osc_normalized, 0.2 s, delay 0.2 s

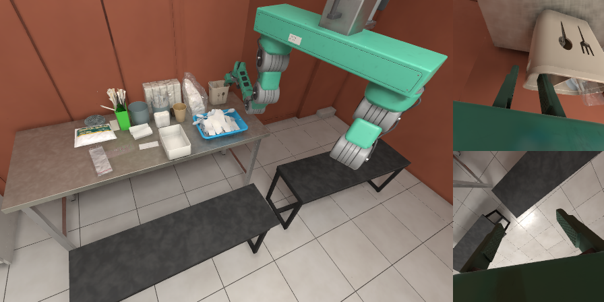R 444 -159 348, 7 7 -100, 73 -68 0, 104. L 262 764 137, 14 56 -82, -95 32 6, 36. Base. Camera -826 -334 988, 51 48 -71, 74 -66 9

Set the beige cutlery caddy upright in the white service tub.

[0.000, 0.000, 0.000, 0.000, 0.000, 0.000, -1.00, 0.000, 0.000, 0.000, 0.000, 0.000, 0.000, 1.00, 0.000, 0.000, 0.000]
